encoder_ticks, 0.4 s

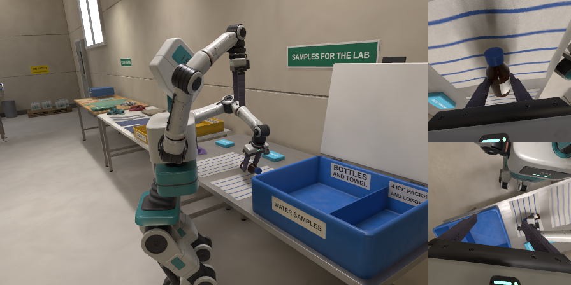R joints 166 22 -125 72 -27 115 -137, 332 -170 492, 0 0 -100, 0 100 0, 128. L joints 106 13 -116 88 -70 97 4, 415 146 72, -21 42 -88, -89 -45 0, 55. Torso joints 300. Base. Camera 146 -1412 687, 6 96 -28, 99 -8 -7
3938,2296,627,2869,1746,3359,484,128,3259,2195,726,3051,1252,3151,2099,55,300,0,0,2048

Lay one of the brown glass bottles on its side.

3939,2297,627,2870,1747,3359,485,128,3210,2139,710,3014,1232,3139,2107,47,300,0,0,2048
